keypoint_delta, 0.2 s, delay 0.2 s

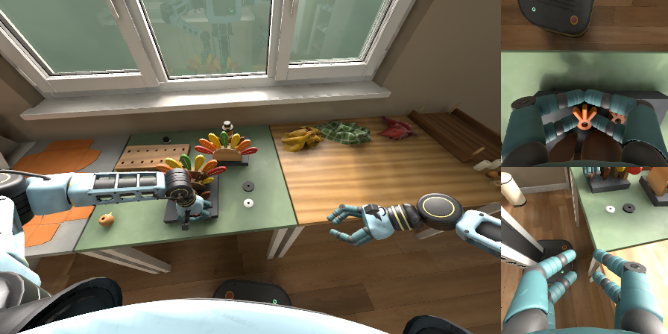R 254 499 173, -72 69 9, 11 -2 99, 23, tips 19 -20 131, 19 20 131, -19 20 131, -19 -20 131. L -202 609 249, -1 100 -1, -99 -1 -11, 0, tips 19 6 109, 19 -7 108, -19 -15 109, -19 16 109. Base. Camera 634, 0 78 63, 100 0 0

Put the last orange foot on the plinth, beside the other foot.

R500500500501500505500500496t500500500i500501499m500500500r500500500 L500507500496501499505501500t500500499i500501500m500502499r500498499 B500500500
